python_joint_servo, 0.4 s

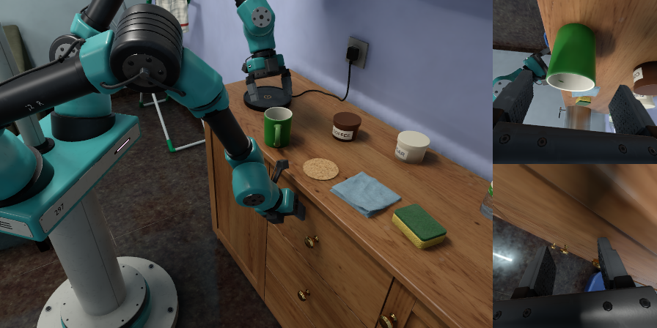R joints -18 67 99 -4 -14 -73, 682 49 136, 45 45 -77, 89 -11 45, 53. L joints 5 26 114 15 22 -72, 567 285 355, 32 -39 -86, 77 63 0, 94. Camera 767 -672 831, -22 77 -60, 96 27 0
right.servo_j([-0.309, 1.169, 1.721, -0.075, -0.246, -1.275])
right.gripper.move(0.053)
left.servo_j([0.086, 0.455, 1.997, 0.260, 0.385, -1.254])
left.gripper.move(0.094)

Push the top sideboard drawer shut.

right.servo_j([-0.306, 1.167, 1.725, -0.089, -0.250, -1.270])
right.gripper.move(0.055)
left.servo_j([0.086, 0.456, 1.997, 0.260, 0.385, -1.254])
